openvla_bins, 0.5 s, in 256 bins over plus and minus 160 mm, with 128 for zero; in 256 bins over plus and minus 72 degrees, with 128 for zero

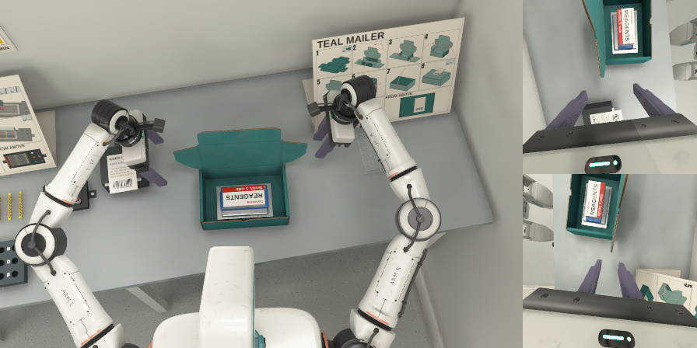R 153 -74 1379, -23 41 89, -7 -91 40, 40. L -263 -33 1361, 23 34 91, 15 91 -38, 110. Base. Camera 1427, 0 -38 -93

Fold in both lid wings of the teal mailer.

128 128 128 128 128 128 79 128 119 132 127 131 134 206 128 128 128
